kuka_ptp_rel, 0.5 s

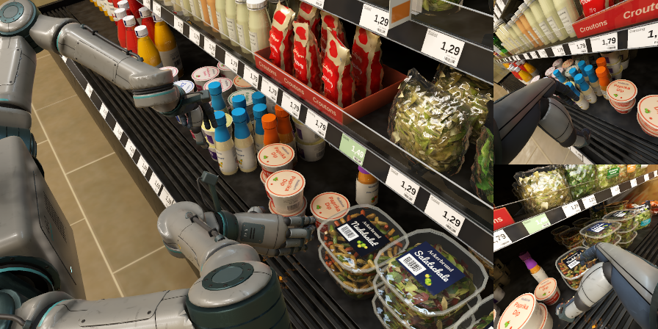R joints 108 33 56 133 -8 101 -27, 509 -22 472, 61 53 -59, 65 -76 0, 90, tips 15 -5 122, 21 99 120, 4 101 123, -12 102 119, -28 99 100. L joints 149 60 38 135 41 106 -85, 456 247 528, 15 -9 -99, -50 -86 0, 58, tips 15 -11 122, 24 -84 123, 7 -84 123, -8 -32 78, -18 -32 70. Torso joints 318. Camera 270 -617 1151, 22 74 -64, 91 -40 -14

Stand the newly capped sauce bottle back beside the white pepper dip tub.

END
